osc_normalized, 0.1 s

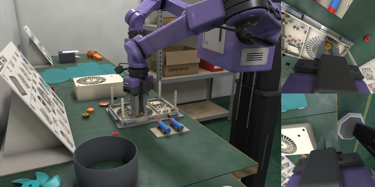R 428 -199 917, 0 0 -100, -97 -26 0, 22. L 480 197 836, 0 0 -100, 87 50 0, 23. Base. Camera 606 964 1163, -16 -93 -32, -98 17 -1

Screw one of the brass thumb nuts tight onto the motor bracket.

[0.000, 0.000, 0.000, 0.000, 0.000, 0.000, 0.53, 0.000, 0.000, 0.006, 0.000, 0.000, 0.000, 0.18, 0.000, 0.000, 0.000]
